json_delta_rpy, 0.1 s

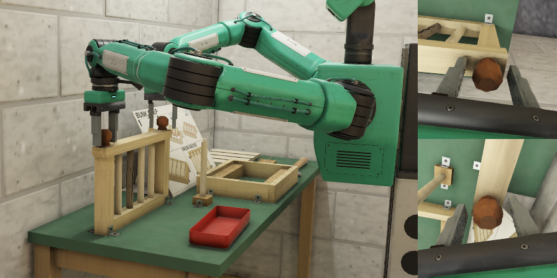R 608 -43 242, 0 0 -100, 96 28 0, 56. L 648 284 242, 0 0 -100, 19 98 0, 56. Camera 69 1591 475, 23 -96 -16, -97 -24 3

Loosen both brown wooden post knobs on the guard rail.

{"right": {"rotation": {"roll": 0.0, "pitch": 0.0, "yaw": -3.9}, "grip": 0.14}, "left": {"position": {"x": 0.5, "y": 0.4, "z": 0.0}, "rotation": {"roll": 0.0, "pitch": 0.1, "yaw": -4.2}, "grip": 0.14}}
